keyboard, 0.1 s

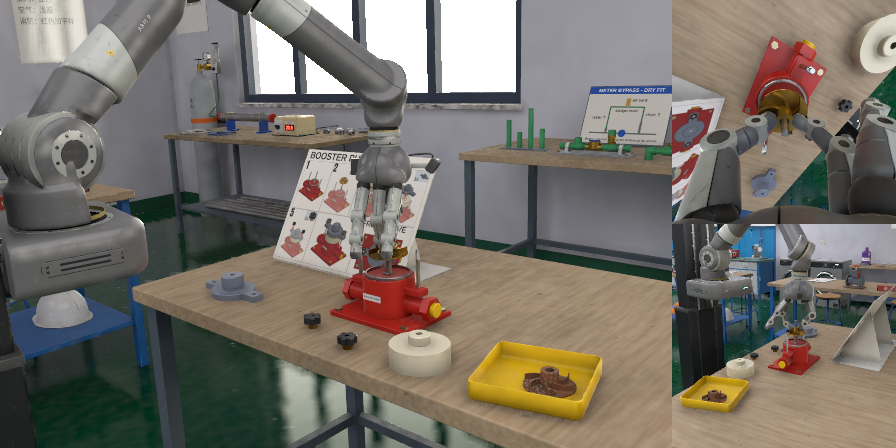R 79 329 1266, -1 100 -4, -34 -5 -94, 18, tips 0 -21 175, 30 106 171, 0 20 178, -30 95 176. Base. Camera 484, -1 23 97, 100 5 0

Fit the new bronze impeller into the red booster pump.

> f5 s1 x15
